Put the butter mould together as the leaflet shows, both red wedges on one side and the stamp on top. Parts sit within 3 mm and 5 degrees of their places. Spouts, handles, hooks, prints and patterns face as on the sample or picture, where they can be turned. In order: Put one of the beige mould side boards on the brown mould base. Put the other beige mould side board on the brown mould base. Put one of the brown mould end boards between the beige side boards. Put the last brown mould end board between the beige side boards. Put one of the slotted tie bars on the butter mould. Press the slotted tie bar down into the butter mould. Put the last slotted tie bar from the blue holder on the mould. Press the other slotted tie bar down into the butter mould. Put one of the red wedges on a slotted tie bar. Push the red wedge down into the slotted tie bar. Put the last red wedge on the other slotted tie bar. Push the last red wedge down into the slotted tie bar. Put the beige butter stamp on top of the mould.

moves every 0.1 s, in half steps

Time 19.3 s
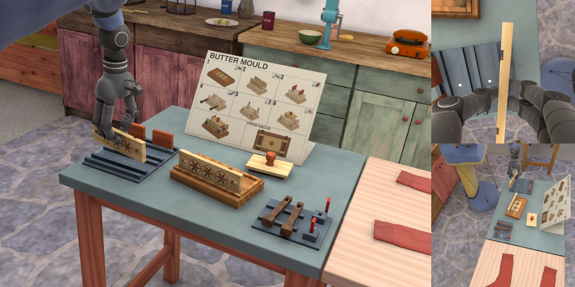C527 R445631521500600501434500424008t500484676i515514678m485514678e478498427

R544456496500564500500e503506463
R549464497499564498500e507512468
R551472495499564498500e507516473
R555480497499564498500
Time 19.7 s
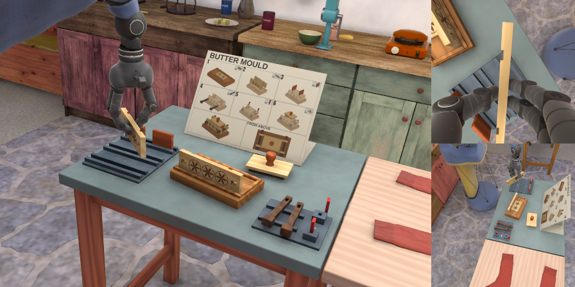C527 R456624520500600501407500463008t500484676i515514678m485514678e479499419

R556484496499562498500
R558488495499562498500
R559488497502562499500
R559490497502564499500e502504486
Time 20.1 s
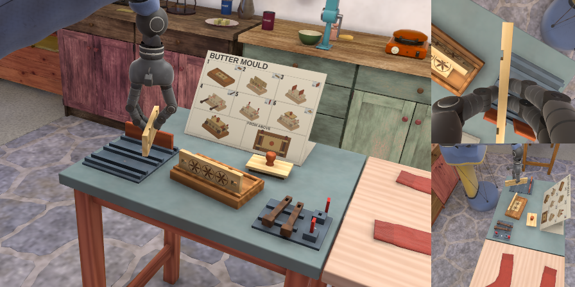C527 R468621519500600501400499509008t500484676i515514678m485514678e481503415

R559490497500564497500e493486493
R558490495499564498500e496494495
R558490495499562498500
R561490496502562499500
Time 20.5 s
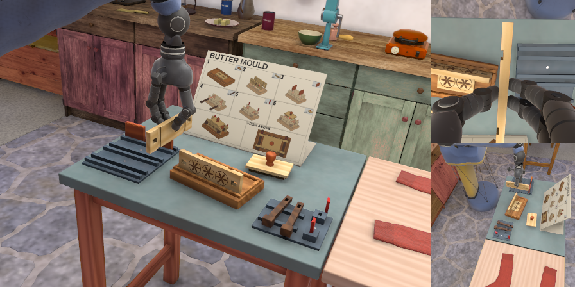C527 R482620519500600501415499553008t500484676i515514678m485514678e480502413

R559490497502564499500e500502497
R558492495500564500500e492484506
R558488498499564498500e496492508
R559490497500564497500e507512503
